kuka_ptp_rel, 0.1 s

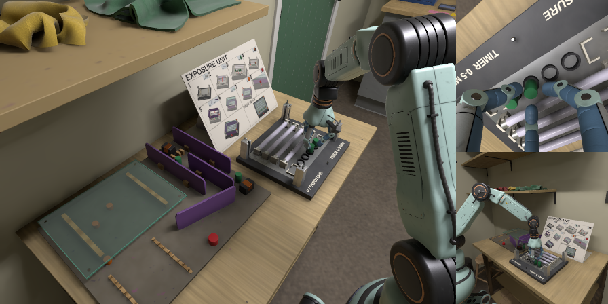R joints 47 25 96 9 52 -78, 337 -374 72, -1 -1 -100, 89 45 -2, 30, tips 0 -23 147, 20 12 146, -20 11 147. Torso joints 171. Base. Camera 116 413 690, 44 -61 -66, -80 -60 2

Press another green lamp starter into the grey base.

PTP_REL {A1 -1.18, A2 -1.16, A3 1.05, A4 -0.17, A5 -0.10, A6 -0.53}
